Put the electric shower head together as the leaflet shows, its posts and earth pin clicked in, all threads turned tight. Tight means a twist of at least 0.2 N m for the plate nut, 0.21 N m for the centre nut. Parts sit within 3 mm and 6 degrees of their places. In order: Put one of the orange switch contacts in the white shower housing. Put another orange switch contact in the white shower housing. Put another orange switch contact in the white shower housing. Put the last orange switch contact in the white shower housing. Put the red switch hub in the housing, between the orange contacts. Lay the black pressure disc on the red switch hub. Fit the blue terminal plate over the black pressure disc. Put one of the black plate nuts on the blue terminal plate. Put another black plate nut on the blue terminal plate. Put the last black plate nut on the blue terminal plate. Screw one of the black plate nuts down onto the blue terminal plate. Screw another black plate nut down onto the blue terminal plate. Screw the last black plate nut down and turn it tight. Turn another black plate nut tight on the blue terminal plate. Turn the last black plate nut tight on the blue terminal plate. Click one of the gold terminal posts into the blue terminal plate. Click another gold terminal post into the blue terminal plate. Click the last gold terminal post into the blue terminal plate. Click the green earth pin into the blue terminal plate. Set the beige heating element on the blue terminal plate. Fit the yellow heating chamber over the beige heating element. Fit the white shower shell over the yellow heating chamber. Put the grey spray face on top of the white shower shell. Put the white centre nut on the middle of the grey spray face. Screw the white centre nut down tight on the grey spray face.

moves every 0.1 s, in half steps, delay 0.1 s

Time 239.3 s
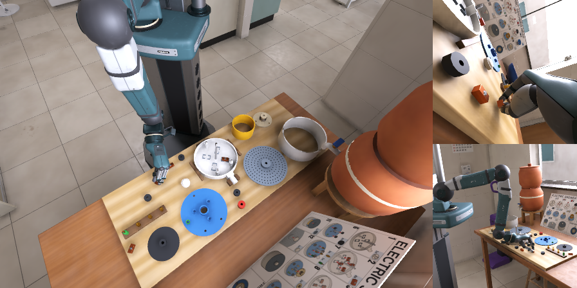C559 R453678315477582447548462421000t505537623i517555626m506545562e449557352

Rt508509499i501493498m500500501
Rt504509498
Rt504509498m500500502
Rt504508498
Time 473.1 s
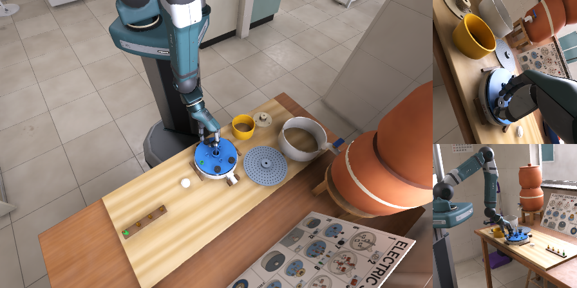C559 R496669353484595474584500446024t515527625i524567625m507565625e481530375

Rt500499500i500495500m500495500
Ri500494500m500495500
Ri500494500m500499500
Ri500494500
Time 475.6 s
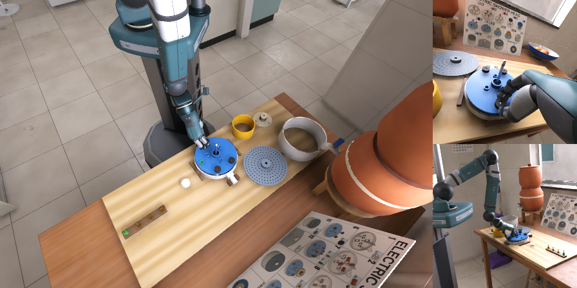C559 R495669352538593501505499400013t507532622i525559625m509561626e476535369

hold
Rt521528489i497481492m498482491
Rt512514496i499490496m499491496
Rt499500500i499500500m500499500
Rt499498500i498503500m500502500
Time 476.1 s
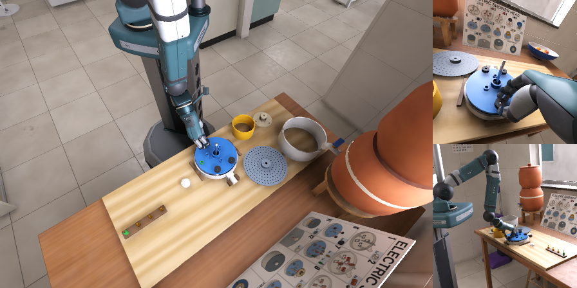C559 R494669352538592501505499400013t508532623i525560626m508561625e476535369

Rt500496500i499504500m500504500
Rt504491500i500510499m500510500
Rt507490501i500509499m499511500
Rt506496501m499511501
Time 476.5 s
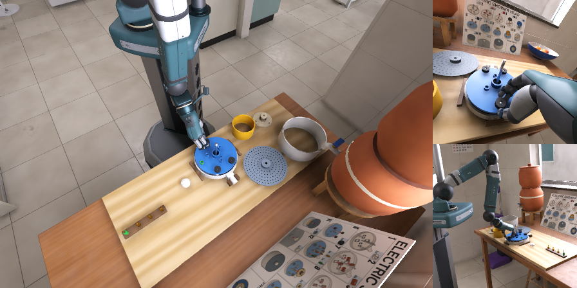C559 R494669353538592502505500400026t509525623i524568625m507565624e476535369

Rt504500501i500501500m499510502
R504502499498486513500t502502501m499508502
R510500499495460532500t502501501
R513500499489440546500m499506503
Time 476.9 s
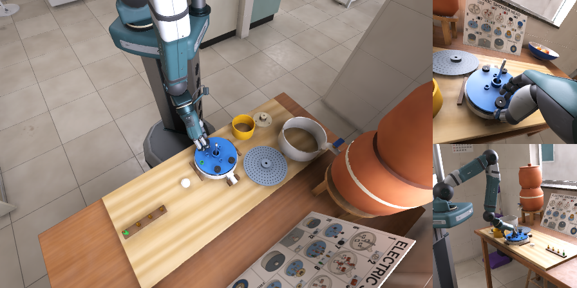C559 R494669353532595503512499401033t514523624i524571625m506571624e476532371

R511500500485432551500i500499500
R511500503481428546500m500502502
R511500506474428542500m501501501
R508502509467428537500m501497500
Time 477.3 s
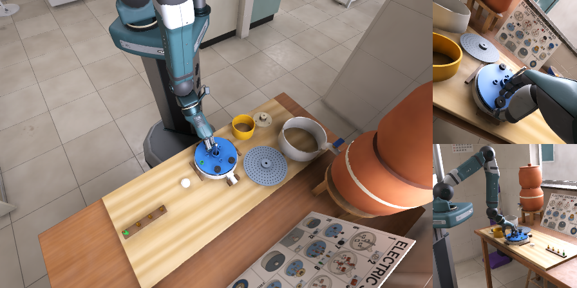C559 R495669352497600497559500419034t515523625i524570625m505576627e478529374

R504502510461430534500m501495499
R503504509467444526500
R503504506483472514500m500497499
hold
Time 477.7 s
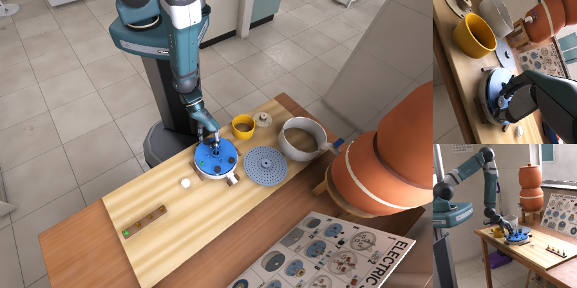C559 R496669353483593468588499452032t515523625i523570625m507571626e481531375

Ri501501501
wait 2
Ri501502501
R496506501
hold
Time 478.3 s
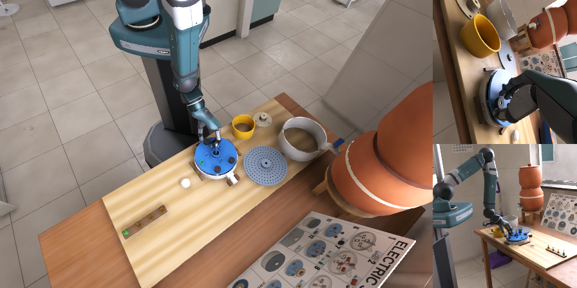C559 R496669353483593467588499453031t515523625i523569626m506570625e482531375

R496508501i502503500
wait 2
Ri502503501
R497506503
Rt500506500i501497501m500495500
Ri500496500
Rt500505500i500495500m500495500
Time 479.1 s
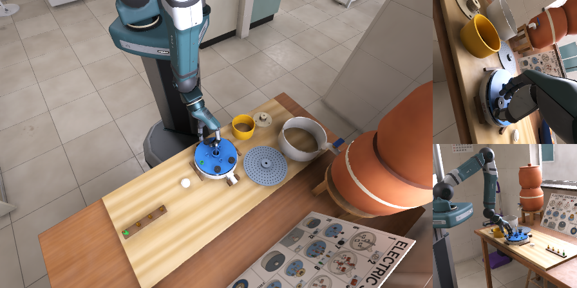C559 R496669353483593467588499453027t515526625i524569626m506568625e482531375

Rt500500499i500494500m500495500
Rm500495500
Ri501493500m500495500
Rt501500500i501492499m500495500
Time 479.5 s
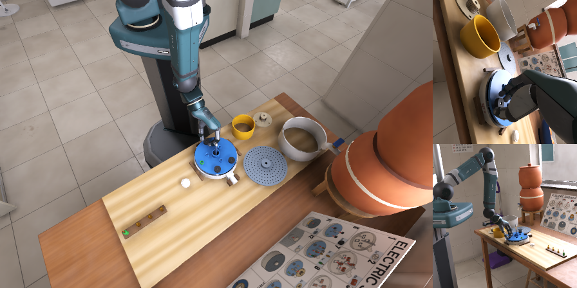C559 R496669353483593467588499453023t515526624i523566626m506562626e482531375

Ri501492499m500499500
Ri500492499m500500499
Ri500496500
Rt501512498i499494498m500493498
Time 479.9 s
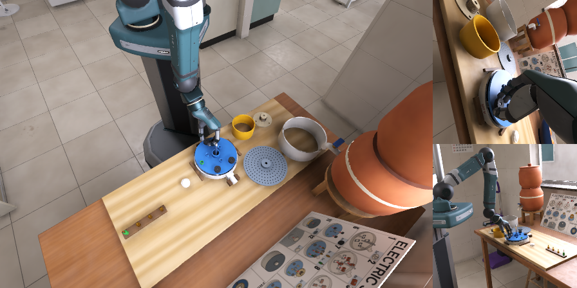C559 R496669353483593467588499453020t515525624i524560626m506561625e482531375

Rt502523493i498489495m499488495
Rt503531488i497484493m499484493
R493508501i497485494
R493506498509512497500i497485494m499484493
R493506496522528488500t504529489
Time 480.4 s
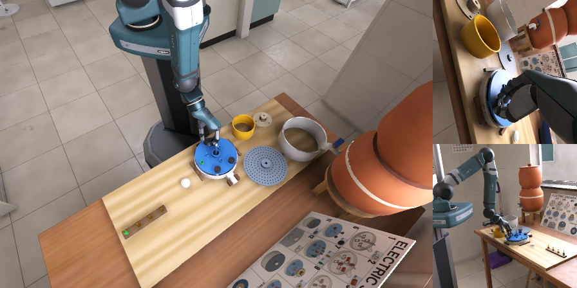C559 R496669353483594469587499451016t514528624i524559625m506560625e481531375

R492506494529542481500m499483492
R492504494529548478500
R490504496526550475500
R487504495525552474500t509529489
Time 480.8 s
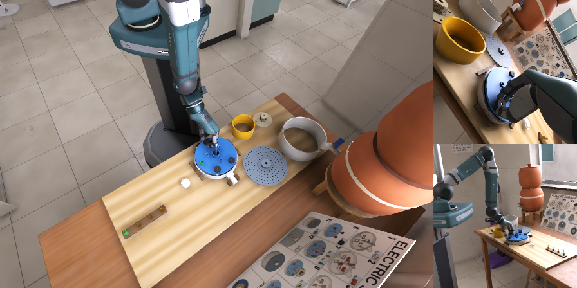C559 R496669353492599491568499427015t511529624i524558625m507560626e479529375

R489506497523552472500
R489504500519552471500
R489504500516552468500
R487506501513550468500t512528489m498481491
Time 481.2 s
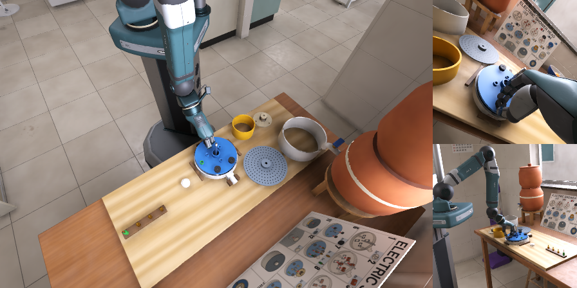C559 R496669352512599504538499407014t508530623i524558625m507561626e477530373

R486506502511548465500
R486506502509548463500t515528490
R487508504506538469500t516527490i497485494m500483492
R493508504503520483500
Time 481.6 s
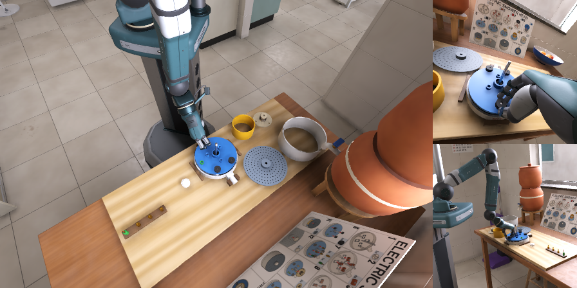C559 R495669352536593502508499400013t507531622i525559625m505560625e476534370

R494508503503508494500t518527490i496484493
Rt518526490i495483493m499481491
hold
Rt519527490
hold
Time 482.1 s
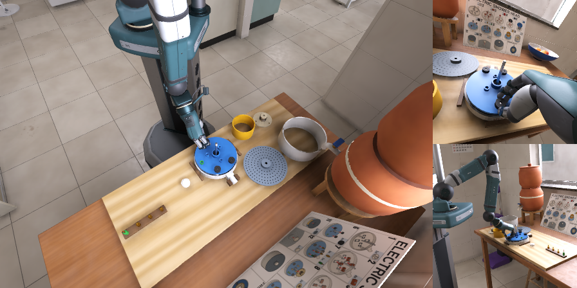C559 R495669352538592501506498400013t508531623i525559626m507560625e476535369

Rt511514497i498491497m499490496
Rt499500500i500499500m500499500
Rt500498500i500502500m500502500
Rt500496500i499504500m500504500
Rt503491500i500510499m500511500
Rt506491501i500510499m499512501
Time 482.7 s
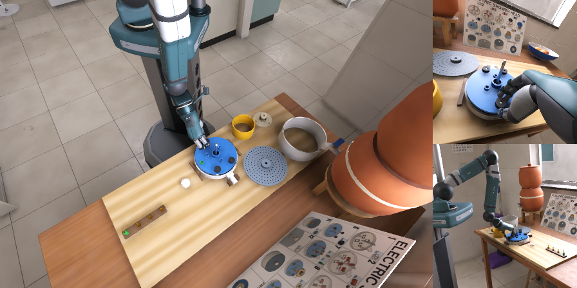C559 R495669353538593501506499400022t508527623i525565626m507563624e476535369

Rt506496501i499507499m499512501
Rt505500501i499502500m499510502
R504502499500488511500m500510503
R509502497496464531500i500499500
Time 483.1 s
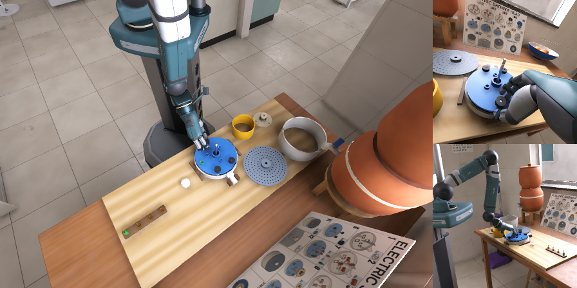C559 R494670353535594502509499400032t514523624i524571625m506569623e476534369

R511500497492446544500i500499500m500509503
R513500499486436546500m500509503
R513502502481432543500m500507503
R510502504475432540500m501504502
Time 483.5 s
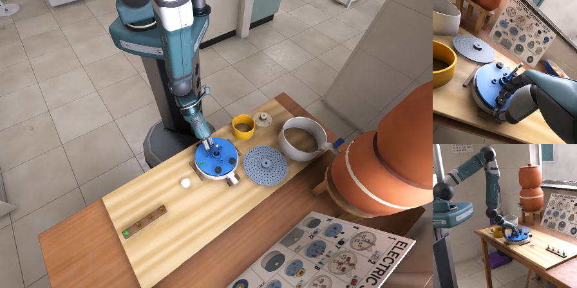C559 R495670353502600500551499414035t514523624i524571625m506576626e477529373

R507502507472432538500m501501501
R507502510467434535500m501499501
R504504510471448525500m500495499
R503504506486474514500m500494499
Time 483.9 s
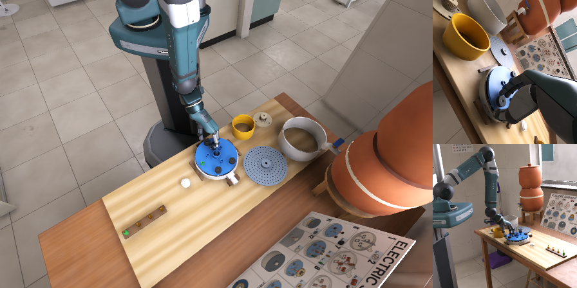C559 R495669353484595474583499445035t514523624i523570625m507575627e480530375

hold
Ri501500501
Rm500499499
Ri501501501
hold
Rt501504500i501495500m500495500
hold
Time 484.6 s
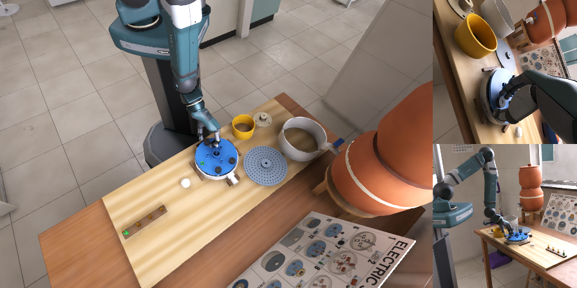C559 R496669353483595472585500448031t514523624i523569625m507570625e481530375

Ri501495500m500495500
Rt500503500i500494500m500495500
Rt500503500i500494500m499500500
Rt500503501i500494500m500501500
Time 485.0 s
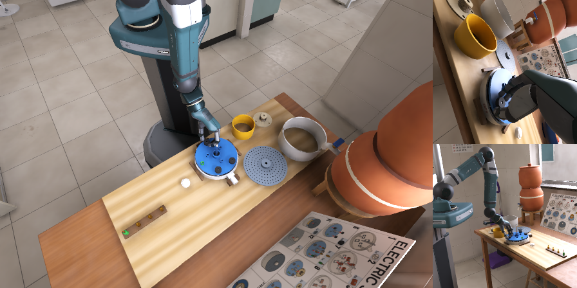C559 R496669353484595472585499448022t515527624i524565626m507565626e481530375

Rt500504500i500493499
Rt500504499i500495499m500497499
Rt501515495i499490497m499491497
Rt503526490i498485494m499486494
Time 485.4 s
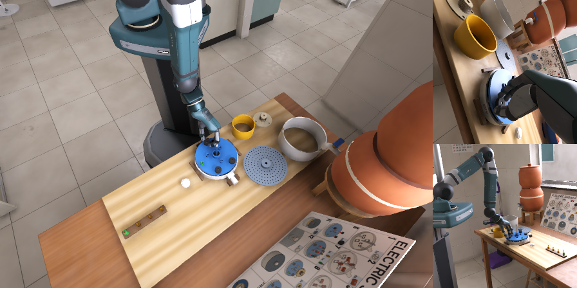C559 R496669353484595472585499448018t515530624i524562626m506564625e481530375

R494508500507510496500t503528488i497484493m499486494
R494506497517528489500t503528488i497484493m500485494
R492504494524540482500i497485494
R492504494526546478500t503527489
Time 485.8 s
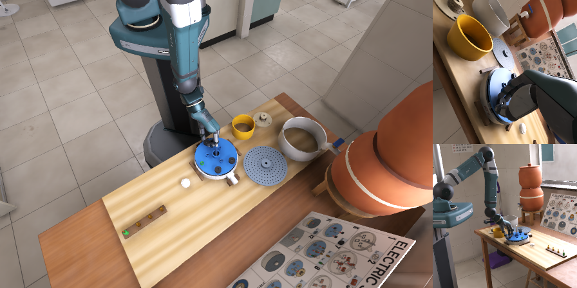C559 R496669353487598484576499435014t514532623i523559625m507564625e480529375

R492504494523548475500i498486495
R492504494520548475500
R490504496519548474500t508528489i498488496m498483493
R489504497518548472500
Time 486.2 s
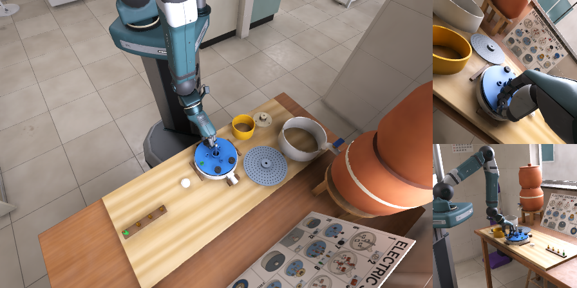C559 R496669353502600500551499414014t510532623i524557625m507565625e477529374

R489504497515550469500
R487504498512548469500t512527489m499482492
R487504498509546466500
R486506500508546465500t515527489i496487495m499481492
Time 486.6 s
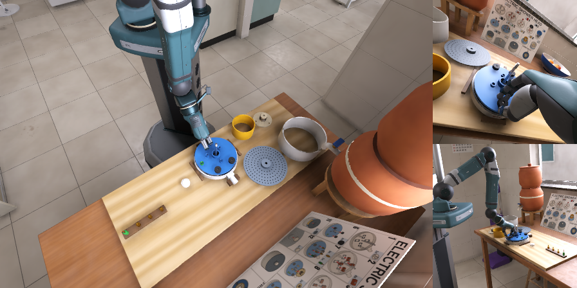C559 R496669353525597504521499402013t507533623i525558625m507566625e476532371

R487506501506536472500
R490506501505520485500m498483493
R490506501
Rt501527488i497487494m498482493
